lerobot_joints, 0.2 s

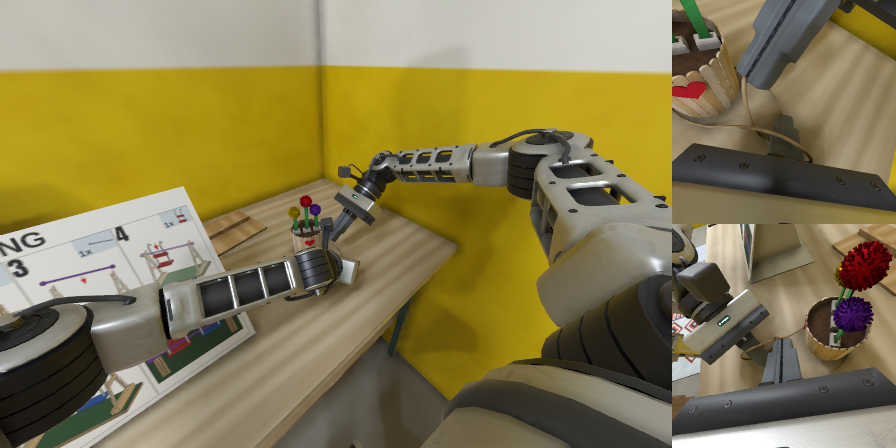R joints 96 61 -115 76 -31 70 -96, 478 -274 867, -3 74 -67, 100 4 0, 1. L joints 75 -15 -103 70 -140 41 56, 442 -278 797, 44 -61 -66, -81 -59 0, 0. Torso joints 328. Base. Camera 113 -47 1216, 68 -44 -59, -54 -84 0
{"right_j1.pos": 96.4, "right_j2.pos": 60.6, "right_j3.pos": -114.7, "right_j4.pos": 75.9, "right_j5.pos": -31.3, "right_j6.pos": 70.1, "right_j7.pos": -96.4, "right_grip.pos": 1, "left_j1.pos": 75.3, "left_j2.pos": -15.0, "left_j3.pos": -103.1, "left_j4.pos": 70.3, "left_j5.pos": -140.2, "left_j6.pos": 40.9, "left_j7.pos": 56.5, "left_grip.pos": 0, "t1.pos": 327.8, "forward.pos": 0.0, "left.pos": 0.0, "turn_left.pos": 0.0}

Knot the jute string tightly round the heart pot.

{"right_j1.pos": 96.5, "right_j2.pos": 60.6, "right_j3.pos": -114.7, "right_j4.pos": 75.9, "right_j5.pos": -31.3, "right_j6.pos": 70.2, "right_j7.pos": -96.4, "right_grip.pos": 0, "left_j1.pos": 77.0, "left_j2.pos": -13.8, "left_j3.pos": -103.5, "left_j4.pos": 73.2, "left_j5.pos": -139.6, "left_j6.pos": 41.8, "left_j7.pos": 57.9, "left_grip.pos": 0, "t1.pos": 327.7, "forward.pos": 0.0, "left.pos": 0.1, "turn_left.pos": 0.0}
